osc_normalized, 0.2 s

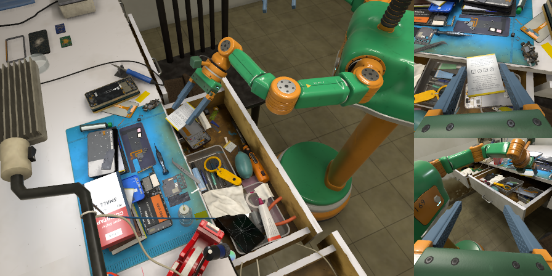R 360 -77 288, -26 92 -30, 95 18 -27, 80. L 515 351 159, 38 64 -66, 86 -51 0, 63. Camera 235 819 836, 22 -51 -83, -92 -38 -1

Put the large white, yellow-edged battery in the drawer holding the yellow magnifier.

[0.000, 0.000, 0.000, 0.000, 0.000, 0.000, -1.00, -0.183, -0.162, -0.061, -0.143, 0.096, -0.137, -0.43]
